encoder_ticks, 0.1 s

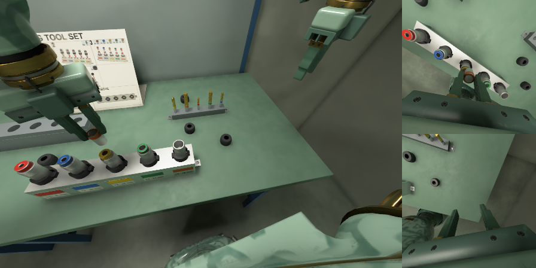R joints 160 69 -122 107 164 -134 64, 433 -388 251, 0 0 -100, 36 -93 0, 49. L joints 125 37 -88 114 -110 120 -129, 443 136 201, 1 1 -100, 24 -97 -1, 24. Torso joints 211. Base. Camera 196 -24 417, 59 -20 -78, -32 -95 0
3871,2836,666,3262,3911,520,2779,49,3474,2470,1048,3340,799,3412,579,24,211,0,0,2048

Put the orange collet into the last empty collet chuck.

3872,2837,666,3262,3912,520,2779,49,3462,2360,1071,3313,816,3389,593,0,211,0,0,2048
